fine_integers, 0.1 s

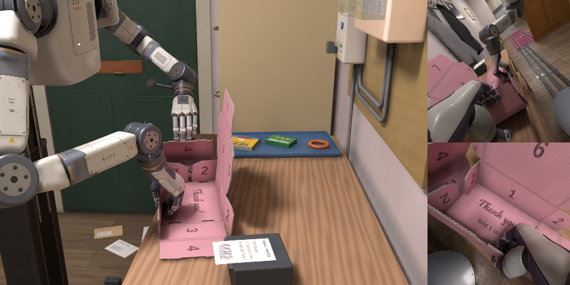R 311 -65 787, -37 13 -92, 91 24 -33, 0, tips 16 40 122, 20 52 122, 4 53 122, -12 52 119, -28 58 110. L 321 166 891, -1 -20 -98, -19 96 -19, 60, tips 15 -9 125, 21 -84 125, 4 -84 125, -13 -85 122, -27 -87 109. Base. Camera 564 -1086 1331, -10 94 -34, 99 10 -2
31101,-6490,78731,-17210,-21553,1820,0,1591,3951,12206,2045,5220,12159,431,5312,12171,-1185,5162,11940,-2785,5787,10965,32063,16576,89081,2872,-30845,3085,6003,1494,-907,12469,2084,-8428,12510,385,-8393,12506,-1275,-8484,12158,-2714,-8670,10920,0,0,0

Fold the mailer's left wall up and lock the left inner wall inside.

30928,-6616,77817,-17191,-21369,1957,0,1995,7017,10564,2053,4308,11749,444,5048,12120,-1195,5227,12035,-2785,5781,10966,32169,16537,88995,2876,-30825,3053,6072,1500,-970,12469,2125,-8488,12511,431,-8538,12605,-1273,-8443,12159,-2716,-8607,10922,2,15,1
